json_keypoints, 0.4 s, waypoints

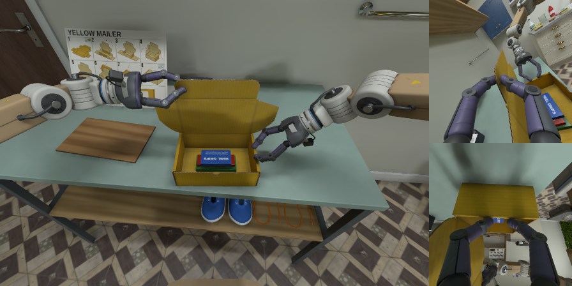R 473 -125 87, 0 71 -70, -100 0 0, 23, tips 0 -21 146, 0 19 146. L 527 83 263, 10 -99 0, -83 -8 -55, 0, tips 0 5 145, 0 -7 146. Base. Head 0 47. Camera 104 0 519, 68 0 -73, 0 -100 0
{"right": {"points": [472.4, -210.7, 171.6, 494.5, -125.4, 87.3, 451.1, -125.3, 87.2], "thumb": [0.0, -20.7, 145.7], "index": [0.0, 19.2, 146.2]}, "left": {"points": [514.9, 202.6, 262.9, 518.6, 82.3, 257.5, 535.3, 84.0, 268.5], "thumb": [0.0, 5.4, 144.7], "index": [0.0, -7.3, 146.1]}, "base": [0.0, 0.0, 0.000], "head": [-0.001, 0.822]}

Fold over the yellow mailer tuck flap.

{"right": {"points": [471.9, -210.8, 166.2, 498.3, -126.3, 81.3, 447.1, -125.9, 81.2], "thumb": [0.0, -22.8, 146.9], "index": [0.0, 24.2, 148.2]}, "left": {"points": [499.5, 203.8, 250.6, 506.0, 83.9, 241.9, 517.2, 84.9, 258.5], "thumb": [0.0, -22.9, 124.9], "index": [0.0, 35.1, 111.9]}, "head": [0.001, 0.821]}
